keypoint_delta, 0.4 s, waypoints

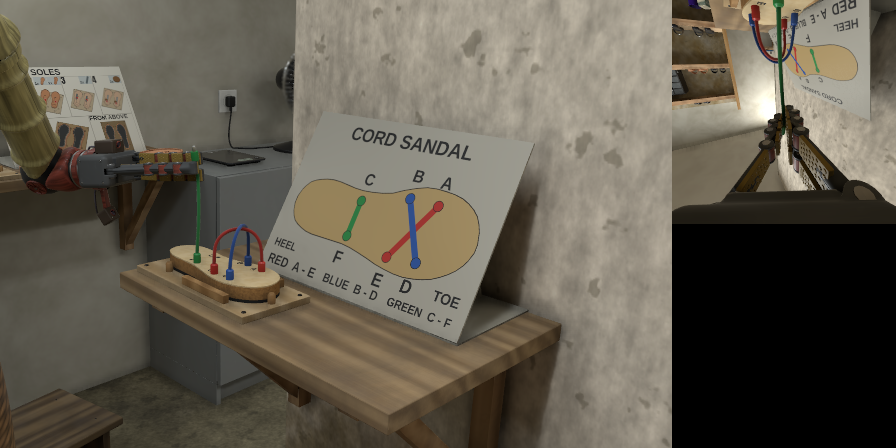R -220 216 1087, 94 -11 -32, 33 4 94, 4. Camera 407, 1 26 96, 100 -4 0

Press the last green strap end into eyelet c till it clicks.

R512505531500498503497514490
